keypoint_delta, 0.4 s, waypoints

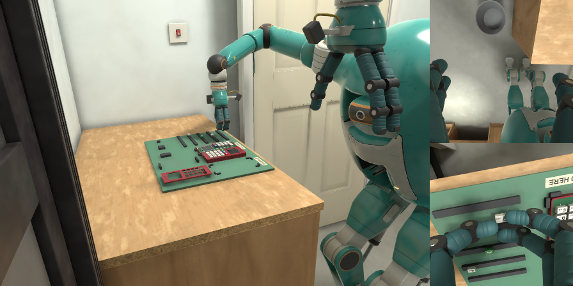R 8 311 1022, 1 100 -6, 22 -6 -97, 3, tips 0 -13 129, 12 12 131, -12 2 129. L 198 111 434, 0 100 0, -31 0 95, 126, tips 0 75 145, 12 -74 147, -12 -74 147. Base. Camera 354, -2 33 94, 100 5 0

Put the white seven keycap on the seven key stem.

R509497417500500495499501504t500502498i500496498m500500500 L500500500
